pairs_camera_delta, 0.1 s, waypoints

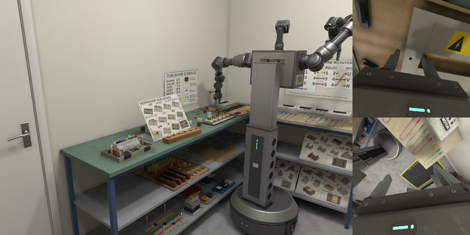R 1223 -457 2105, 1 97 25, 95 -8 29, 110. L 439 -132 2835, 1 97 25, 65 -20 74, 58. Base. Camera 635, -1 -97 -25

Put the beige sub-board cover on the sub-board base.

R: position x=+0 y=+0 z=+0 | L: position x=+0 y=-1 z=+0 rotation rx=+0.0 ry=+0.5 rz=+0.1 grip=-58 | base forward=+1 left=+0 turn_left=+0.0
